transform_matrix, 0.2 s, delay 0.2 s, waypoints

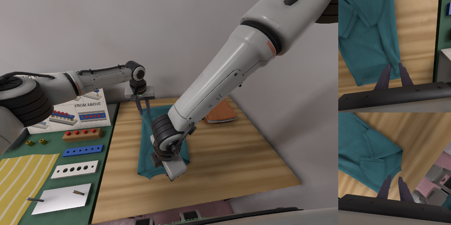R 298 -17 827, 5 2 -100, -92 -39 -5, 27. L 609 72 829, 13 1 -99, -1 100 0, 30. Base. Head -7 46. Camera 150 -10 1283, 69 -8 -72, -12 -99 0
right matrix: 0.389 -0.920 0.048 0.298 -0.921 -0.388 0.024 -0.017 -0.004 -0.053 -0.999 0.827; gripper: 0.027
left matrix: -0.992 -0.012 0.128 0.609 -0.011 1.000 0.005 0.072 -0.128 0.004 -0.992 0.829; gripper: 0.030
base: 0.000 0.000 0.000
head: -0.121 0.800

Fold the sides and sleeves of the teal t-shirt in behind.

left matrix: -0.992 0.001 0.129 0.610 0.001 1.000 0.002 0.071 -0.129 0.002 -0.992 0.829
base: 0.011 0.000 0.000
